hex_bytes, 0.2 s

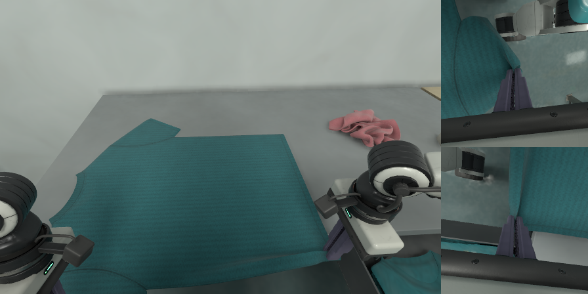R 240 475 201, 0 100 0, -6 0 100, 4. L -255 461 64, 2 95 -31, 5 -31 -95, 3. Base. Head 0 41. Camera 667, 0 66 75, 100 0 0

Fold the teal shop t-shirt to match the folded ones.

7FB8307C382A80280BFA07FB7E5721822804801FA7800800800800800
